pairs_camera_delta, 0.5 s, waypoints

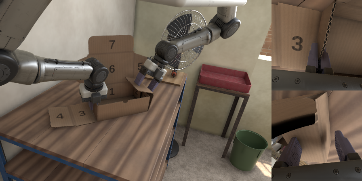R 39 -25 892, -52 83 20, 74 32 59, 70. L -175 58 820, -19 73 66, 90 -14 41, 3. Base. Camera 1329, 8 -88 -47

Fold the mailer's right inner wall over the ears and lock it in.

R: position x=-25 y=+15 z=-6 rotation rx=+0.8 ry=+0.7 rz=-1.1 grip=-18 | L: position x=+1 y=+0 z=+0 rotation rx=+0.2 ry=-0.5 rz=-0.3 grip=+1 | base forward=+0 left=+0 turn_left=+0.0
